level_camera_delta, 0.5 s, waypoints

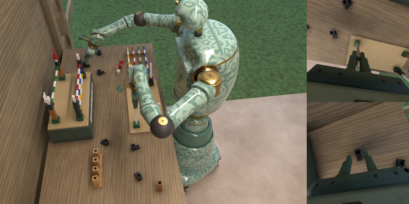R -451 1121 1413, -50 87 -1, -2 0 100, 38. L -90 999 893, -10 99 -1, -13 0 99, 11. Base. Camera 1188, 0 74 67, 100 0 0

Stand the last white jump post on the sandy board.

R482535499 L499521499501500499495 B500500500
